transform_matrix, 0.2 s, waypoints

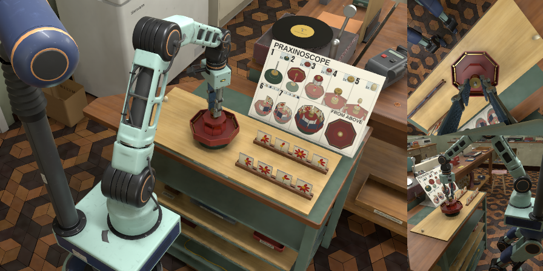R 534 49 956, 0 0 -100, 51 86 0, 28. Base. Camera -506 -549 1996, 61 37 -70, 53 -85 0
matrix: -0.862 0.507 0.000 0.534 0.507 0.862 0.004 0.049 0.002 0.003 -1.000 0.956; gripper: 0.028
base: 0.000 0.000 0.000

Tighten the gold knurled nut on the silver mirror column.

matrix: -0.523 0.852 0.008 0.536 0.852 0.523 -0.003 0.048 -0.006 0.005 -1.000 0.956; gripper: 0.000
